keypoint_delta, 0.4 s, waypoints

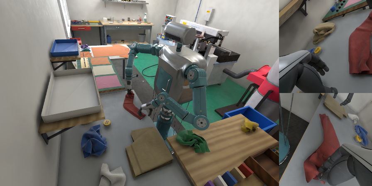R -43 817 1100, 0 99 16, -1 16 -99, 0, tips 14 37 125, 21 48 125, 6 49 125. L 100 747 730, 0 100 0, 100 0 -2, 45, tips 15 -17 124, 21 -77 126, 4 -77 125. Base. Camera 860, 4 59 80, 100 -7 0

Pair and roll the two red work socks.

R498485433502471569501483573t505534483i497478489m499489494 L500500500495500500504500500t500501500i500500500m500499500 B500500500
